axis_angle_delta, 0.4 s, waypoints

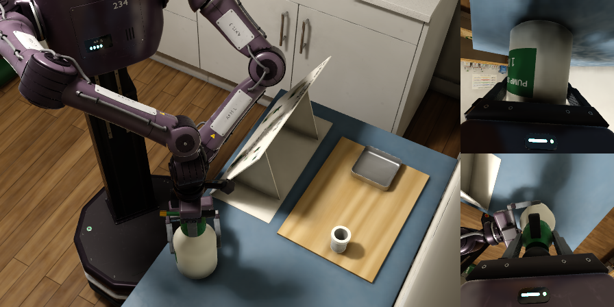R 528 29 203, 0 0 -100, 93 -38 0, 60. L 533 28 89, 90 -29 -34, 30 95 0, 106. Base. Camera 1304 -225 1487, -56 26 -79, 42 91 -1

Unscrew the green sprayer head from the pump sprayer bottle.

right position: 0.1 0.0 0.0; rotation: 0.00 -0.01 1.00 50.7; gripper: 5.1
left position: 0.0 0.0 0.0; rotation: -0.91 0.30 0.27 0.2; gripper: 9.6
base: 0.0 0.0 0.0
